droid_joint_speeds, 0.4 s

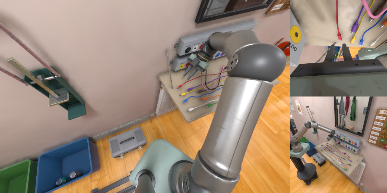R joints -21 42 -1 76 20 87 -146, 514 252 964, -47 18 -86, -33 -94 -1, 21. Torso joints 480. Camera -12 190 1476, 42 31 -85, 59 -81 0

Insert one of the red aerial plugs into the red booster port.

[-0.09, -0.01, -0.04, 0.10, -0.05, -0.05, -0.13, 0.81, 0.001]
